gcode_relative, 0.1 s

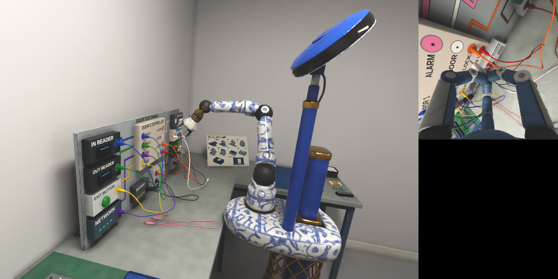R 572 -178 341, 60 -2 -80, -80 5 -60, 0, tips 0 -9 131, 8 1 134, -7 1 134. Base. Camera 137 1055 663, 19 -95 -24, -97 -22 8

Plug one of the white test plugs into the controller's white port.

G91 G1 X9.3 Y0.3 Z-1.2 A0.0 B0.3 C-0.1 S14.6
